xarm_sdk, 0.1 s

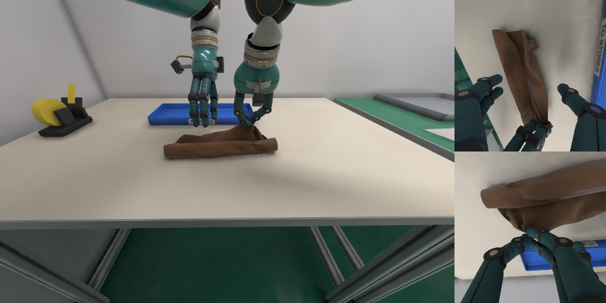R 574 -58 69, 38 0 -92, 2 100 1, 0, tips 0 -7 146, 12 3 147, -12 3 147. L 569 50 76, -26 0 -97, 95 -20 -25, 91, tips 0 55 146, 12 -53 147, -12 -53 147. Base. Head 0 34. Camera 195 1 224, 83 0 -56, 0 -100 0
right.set_servo_cartesian([574.3, -58.0, 68.7, 179.4, 22.6, 178.7])
right.set_gripper_position(0)
right.move_thumb(0.0, -6.6, 146.3)
right.move_index(11.5, 2.5, 146.8)
right.move_middle(-11.5, 3.3, 147.3)
left.set_servo_cartesian([568.6, 49.8, 76.4, -165.4, 3.2, 79.0])
left.set_gripper_position(611)
left.move_thumb(0.0, 54.5, 146.1)
left.move_index(11.5, -52.9, 147.0)
left.move_middle(-11.5, -53.5, 147.2)
base.move(0.0, 0.0, 0.0)
head.move(0.0, 34.4)

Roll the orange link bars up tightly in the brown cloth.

right.set_servo_cartesian([574.3, -58.5, 69.1, 179.4, 22.6, 178.7])
right.move_thumb(0.0, 17.1, 132.9)
right.move_index(11.5, -15.1, 137.4)
right.move_middle(-11.5, -15.6, 137.9)
left.set_servo_cartesian([560.6, 47.1, 72.4, -165.9, 6.1, 82.5])
left.set_gripper_position(730)
left.move_thumb(0.0, 63.3, 146.0)
left.move_index(11.5, -62.1, 146.6)
left.move_middle(-11.5, -62.3, 146.8)
